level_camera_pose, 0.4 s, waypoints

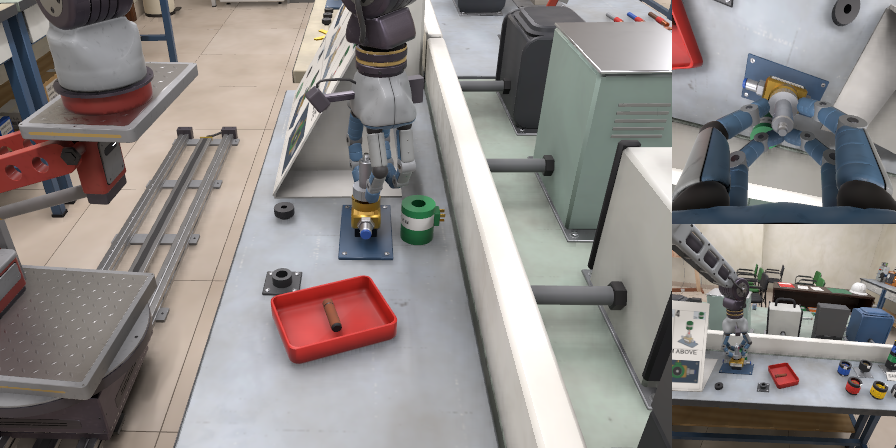R 48 388 698, 0 100 -1, -29 1 96, 28, tips 19 -22 146, 18 22 146, -18 6 141, -18 -6 140. Base. Camera 463, -1 54 84, 100 2 0
R512597424500600499471501596028t500500500i500500500m500500500r500500500 B500500500

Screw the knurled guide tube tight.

R512597422501600499523501597013t500515495i500479492m500497499r500503499
